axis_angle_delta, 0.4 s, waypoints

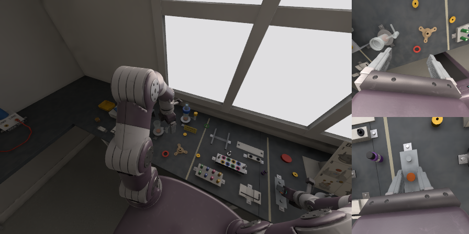R 392 -438 30, 50 2 -87, 3 -100 -1, 36. L 392 258 222, -1 0 -100, -54 -84 0, 94. Base. Camera 13 32 794, 60 28 -75, 42 -91 0

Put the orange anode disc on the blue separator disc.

right position: 0.0 0.0 0.0; rotation: -0.70 -0.56 -0.45 0.2; gripper: 2.1
left position: 0.0 0.0 0.0
base: 0.0 0.0 0.0
